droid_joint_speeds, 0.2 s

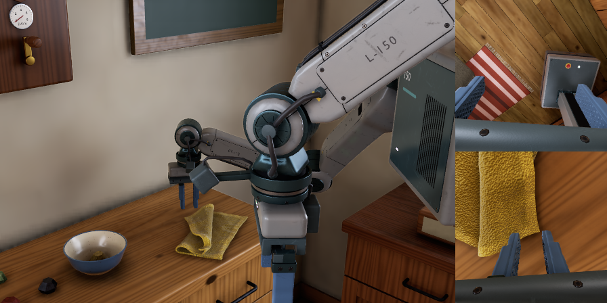R joints 24 29 85 -151 109 -102, 582 -461 52, 0 2 -100, 99 17 1, 26. L joints -18 144 122 131 -48 25, 451 378 351, 0 0 -100, 0 -100 0, 110. Torso joints 821. Camera 533 936 730, -4 -94 -35, -100 4 1

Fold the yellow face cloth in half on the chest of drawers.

[-0.16, -0.08, 0.08, -0.27, -0.18, -0.48, 0.77, 0.00, 0.01, 0.00, 0.00, 0.00, 0.00, 0.00, 0.000]
